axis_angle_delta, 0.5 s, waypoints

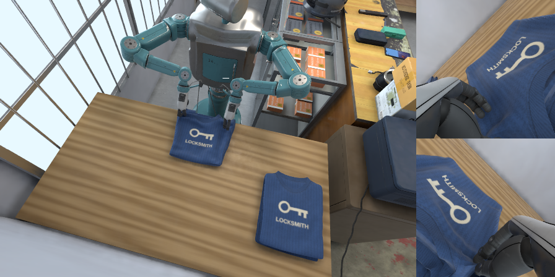R 450 -124 52, 0 0 -100, 100 1 0, 0, tips 12 39 125, 22 48 125, 2 51 124. L 440 121 47, 0 0 -100, -100 -1 0, 44, tips 15 -17 124, 21 -76 125, 4 -76 125. Base. Camera 1117 143 1045, -48 -9 -87, -25 97 4

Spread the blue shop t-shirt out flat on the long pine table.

right position: 0.0 0.0 0.0; thumb: 0.9 4.1 -2.3; index: -0.5 -2.6 -1.5; middle: 0.3 -1.1 -0.6
left position: 0.2 -1.2 -1.3; gripper: 3.4; thumb: 0.0 -0.4 0.0; index: 0.0 0.5 0.0; middle: 0.0 0.6 0.0
